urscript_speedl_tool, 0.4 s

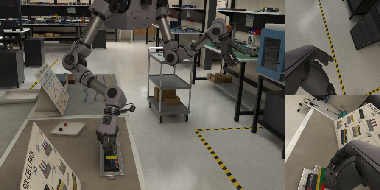R -115 567 1123, 1 100 1, -21 1 -98, 20, tips 13 29 124, 22 64 125, 5 64 124, -12 43 56, -28 40 51. L 564 283 1737, 65 58 -49, 3 -66 -75, 96, tips 15 12 123, 26 -105 124, 5 -106 125, -16 -106 122, -40 -102 103. Base. Camera 672, 1 29 96, 100 -2 0

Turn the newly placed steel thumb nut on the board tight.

speedl(in_tool([0.000, 0.004, -0.001, 0.00, 0.01, 2.04]), a=5) # right
rq_move(241) # right
set_thumb([0.003, 0.001, 0.001]) # right
set_index([0.000, 0.000, 0.000]) # right
set_middle([0.000, 0.000, 0.000]) # right
set_ring([0.000, 0.000, 0.000]) # right
set_little([0.000, 0.000, 0.000]) # right
speedl(in_tool([0.000, 0.000, 0.000, 0.00, 0.00, 0.00]), a=5) # left
rq_move(0) # left
set_thumb([0.000, 0.000, 0.000]) # left
set_index([0.000, 0.000, 0.000]) # left
set_middle([0.000, 0.000, 0.000]) # left
set_ring([0.000, 0.000, 0.000]) # left
set_little([0.000, 0.000, 0.000]) # left
set_base([0.000, 0.000, 0.000])
